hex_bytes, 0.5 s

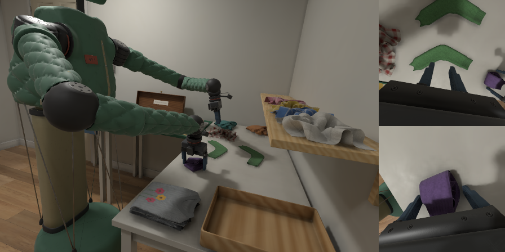R 57 419 888, 9 98 18, 88 0 -48, 98. L 194 259 1162, 25 97 -8, -32 0 -95, 36. Base. Camera 1213, 2 25 97, 100 -8 0

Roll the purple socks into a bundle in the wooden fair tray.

80180280780680180444B800800800800800800ABA800800800
